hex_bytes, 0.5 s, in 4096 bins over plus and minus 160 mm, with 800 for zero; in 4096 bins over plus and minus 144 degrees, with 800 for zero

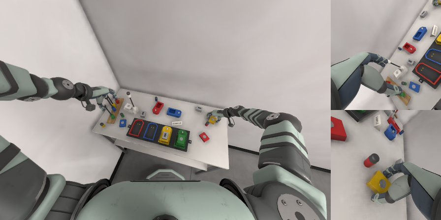R 359 736 407, 0 100 0, -84 0 54, 58, tips 12 4 104, 20 74 105, 5 75 105, -8 34 55. L -272 422 326, -1 100 0, -43 0 -90, 68, tips 12 1 104, 20 -79 105, 6 -79 105, -8 -34 55. Base. Head 0 56. Camera 1555, 0 83 56, 100 0 0

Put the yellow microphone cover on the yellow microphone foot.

8008008008008008006F77FF84E8008007A48008007A98008008008008008008008008008002A2800800800800800800800800800800800800800800800800800
